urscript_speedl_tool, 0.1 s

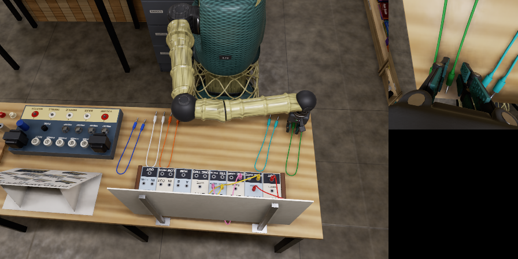R 370 1301 677, 1 100 2, -96 1 29, 28. Base. Camera 2160, -6 88 46, 100 7 0

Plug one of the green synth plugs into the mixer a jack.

speedl(in_tool([-0.008, 0.001, -0.001, 0.00, 0.00, 0.00]), a=5)
rq_move(254)
set_base([0.000, 0.000, 0.00])
